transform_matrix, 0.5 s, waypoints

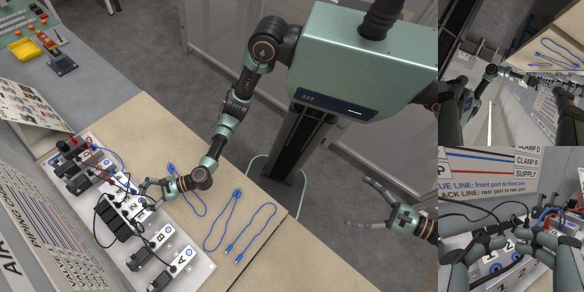R 541 -496 940, 58 -78 -21, -79 -61 8, 9, tips 0 -14 130, 12 12 130, -12 12 131. L 302 187 1057, -23 -91 -35, 93 -10 -36, 126, tips 0 75 145, 12 -74 147, -12 -74 147. Base. Camera 693 -143 1780, -48 -18 -86, -39 92 2
right matrix: 0.192 -0.788 0.584 0.541 -0.121 -0.610 -0.783 -0.496 0.974 0.080 -0.213 0.940; gripper: 0.009; thumb: 0.000 -0.014 0.130; index: 0.012 0.012 0.130; middle: -0.012 0.012 0.131
left matrix: -0.297 0.926 -0.232 0.302 0.405 -0.098 -0.909 0.187 -0.865 -0.364 -0.346 1.057; gripper: 0.126; thumb: 0.000 0.075 0.145; index: 0.012 -0.074 0.147; middle: -0.012 -0.074 0.147
base: 0.000 0.000 0.000

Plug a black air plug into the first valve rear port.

right matrix: 0.309 -0.771 0.557 0.514 -0.277 -0.633 -0.723 -0.528 0.910 0.069 -0.409 0.964; gripper: 0.010; thumb: 0.000 -0.014 0.129; index: 0.012 0.013 0.130; middle: -0.012 0.012 0.130
left matrix: -0.297 0.926 -0.232 0.302 0.406 -0.097 -0.909 0.187 -0.864 -0.364 -0.347 1.057
